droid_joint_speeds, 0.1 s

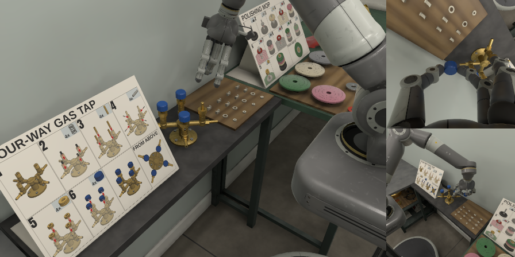R joints -12 42 -52 101 -101 -71 7, 618 -193 184, 23 19 -95, -59 81 2, 29, tips 0 -27 176, 30 97 175, 0 25 178, -30 99 174. Torso joints 758. Base. Camera 8 666 727, 49 -62 -61, -79 -62 0

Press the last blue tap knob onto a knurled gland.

[-0.28, -0.22, -0.05, 0.32, -0.13, 0.10, -0.33, 0.91, 0.000, 0.000, 0.000, 0.000, -0.011, 0.001, 0.000, 0.000, 0.000, 0.000, 0.000, 0.000, 0.000, 0.000, 0.000, 0.00]
